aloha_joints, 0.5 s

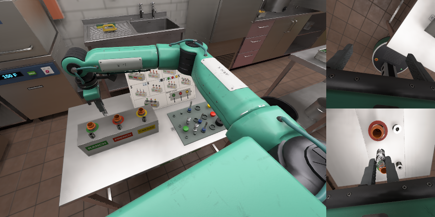R joints 91 13 -88 88 -90 92 -10, 585 30 232, 0 0 -100, -100 8 0, 19. L joints 95 78 -84 123 96 -98 60, 449 393 275, 0 0 -100, 26 -97 0, 110. Torso joints 669. Base. Head -27 48. Camera 125 -34 649, 59 -30 -75, -46 -89 0
[1.651, 1.358, -1.468, 2.139, 1.683, -1.715, 1.051, 1.00, 1.587, 0.232, -1.537, 1.538, -1.565, 1.609, -0.183, 0.18, 0.669, 0.000, 0.000, 0.000, -0.474, 0.843]

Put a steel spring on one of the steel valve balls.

[1.652, 1.355, -1.467, 2.140, 1.684, -1.716, 1.056, 1.00, 1.574, 0.030, -1.548, 1.331, -1.584, 1.587, -0.189, 0.15, 0.669, 0.000, 0.000, 0.000, -0.472, 0.843]
